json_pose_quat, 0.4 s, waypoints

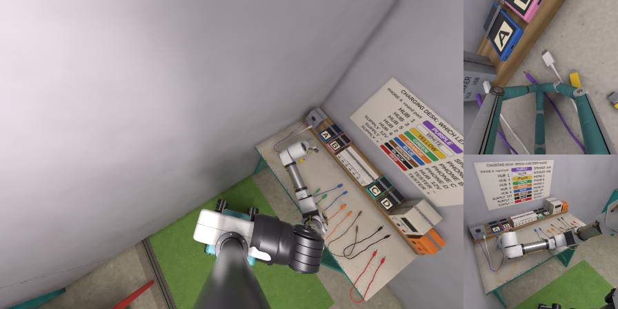R 645 -345 12, 56 -37 -74, -62 41 -67, 0, tips 0 -6 200, 4 2 200, -5 1 200. Base. Camera 30 7 1142, 35 9 -93, 24 -97 0
{"arm": {"position": [0.645, -0.345, 0.012], "rotation": [0.170, -0.439, 0.823, -0.316], "gripper": 0.000, "thumb": [0.000, -0.006, 0.200], "index": [0.004, 0.002, 0.200], "middle": [-0.005, 0.001, 0.200]}, "base": [0.000, 0.000, 0.000]}

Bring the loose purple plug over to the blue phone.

{"arm": {"position": [0.641, -0.350, 0.011], "rotation": [0.166, -0.437, 0.825, -0.318], "thumb": [0.000, 0.002, 0.197], "index": [-0.004, -0.003, 0.196], "middle": [0.004, -0.003, 0.196]}}
